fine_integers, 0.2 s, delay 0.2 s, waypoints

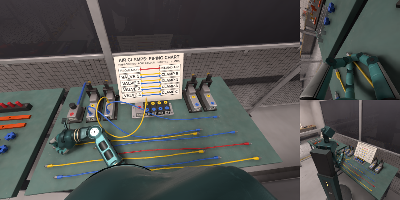R 530 238 19, 33 71 -61, -26 -56 -79, 0, tips 0 0 148, 10 6 151, -10 6 150. Base. Head -34 51. Camera 93 -43 649, 52 -35 -78, -56 -83 0
53040,23830,1860,-21888,4909,-2369,0,0,-14,14792,987,570,15055,-1002,579,15037,0,0,0,-5930,8889

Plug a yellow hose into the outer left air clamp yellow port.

53042,23831,2851,-21894,4913,-2358,3333,0,2197,13036,-2314,-1331,11956,2288,-1358,11997,11,0,-2,-5924,8890
